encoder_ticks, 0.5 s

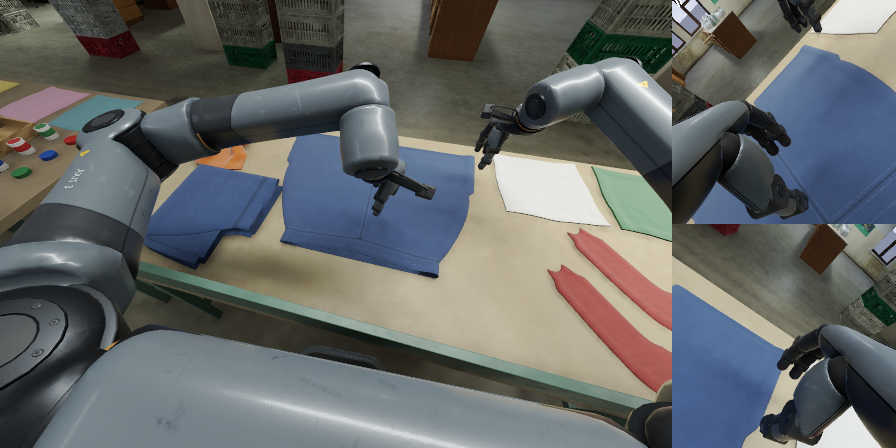R joints 53 66 -37 83 -121 72 -145, 667 -286 924, -1 1 -100, 98 -18 -1, 55, tips 17 11 123, 27 83 125, 6 83 125, -16 83 121. L joints 73 47 -58 116 -123 83 -118, 465 -35 930, 0 1 -100, -95 33 0, 55, tips 17 -11 124, 27 -82 125, 6 -82 125, -16 -83 121. Torso joints 559. Base. Head 10 55. Camera 121 12 1303, 57 10 -82, 17 -99 0
2654,2794,1628,2998,670,2872,402,55,17,11,123,27,83,125,6,83,125,-16,83,121,2884,2586,1392,3370,646,2996,703,55,17,-11,124,27,-82,125,6,-82,125,-16,-83,121,559,0,0,2048,2161,2673

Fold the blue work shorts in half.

2688,2703,1594,2815,628,2796,347,55,17,11,123,27,82,125,6,82,125,-16,83,121,2901,2426,1318,3313,559,2986,746,55,17,-11,124,27,-83,125,6,-82,125,-16,-83,121,560,0,0,2048,2160,2673
